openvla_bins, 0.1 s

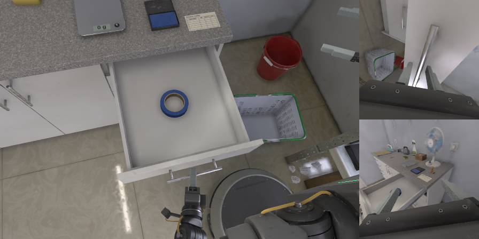R 412 -238 618, -84 -39 37, 47 -87 16, 110. L 48 193 816, 7 -74 67, -2 -67 -74, 35. Camera 860, 7 -35 -93

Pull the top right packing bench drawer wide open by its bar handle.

128 128 128 128 128 128 255 127 133 124 127 128 128 93
